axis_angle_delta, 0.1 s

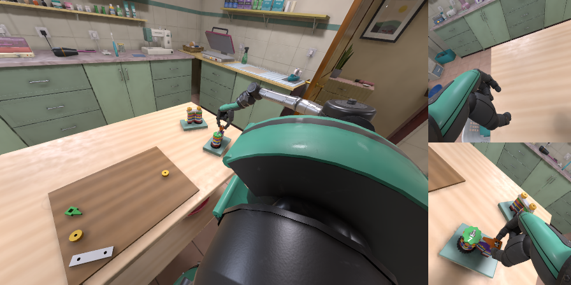R 322 -650 912, -1 16 -99, 100 4 0, 8, tips 15 30 124, 15 62 126, 7 44 66, -9 41 58, -21 40 54. L 549 303 1001, 0 -26 -97, -100 0 0, 31, tips 15 -15 124, 15 -79 125, 6 -44 74, -10 -40 66, -21 -39 60. Base. Head -61 36. Camera 102 -77 1296, 31 -71 -63, -87 -49 12

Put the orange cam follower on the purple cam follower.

right position: 0.0 0.0 -1.2; rotation: -0.60 -0.44 -0.67 0.1; gripper: 0.0; thumb: 0.0 0.8 -0.2; index: 0.1 -0.8 -0.2; middle: 0.0 0.0 0.0; ring: 0.0 0.0 0.0; little: 0.0 0.0 0.0
left position: 0.0 0.0 0.0; gripper: 3.1; middle: 0.0 0.0 0.0; ring: 0.0 0.0 0.0; little: 0.0 0.0 0.0
base: 0.0 0.0 0.0
head: 0.2 0.0
